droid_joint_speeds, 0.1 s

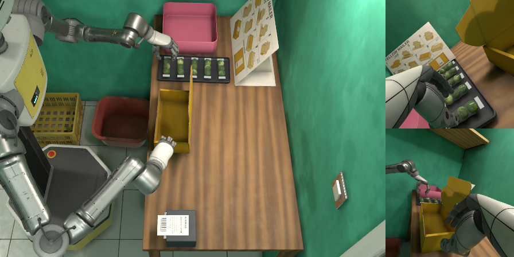R joints 35 59 -43 116 98 -38 -11, 560 -121 976, -13 50 -86, 54 76 36, 33, tips 15 26 134, 25 75 136, 7 75 135, -12 75 131. L joints 0 36 -6 122 21 -73 25, 548 396 890, 11 0 -99, -99 -3 -11, 42, tips 14 -22 134, 25 -80 135, 7 -80 136, -11 -80 131. Torso joints 785. Base. Camera 668 -899 2418, 1 52 -85, 100 4 4

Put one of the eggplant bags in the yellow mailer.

[-0.25, 0.03, 0.08, 0.10, -0.18, 0.47, 0.51, 0.65, -0.010, -0.037, -0.001, 0.000, 0.028, 0.000, 0.000, 0.036, -0.001, 0.000, 0.040, 0.000, -0.17, -0.17, -0.12, -0.31, -0.21, 0.44, -0.11, 0.60, 0.000, 0.000, 0.000, 0.000, 0.000, 0.000, 0.000, 0.000, 0.000, 0.000, 0.000, 0.000, -0.002, 0.000, 0.000, 0.00]
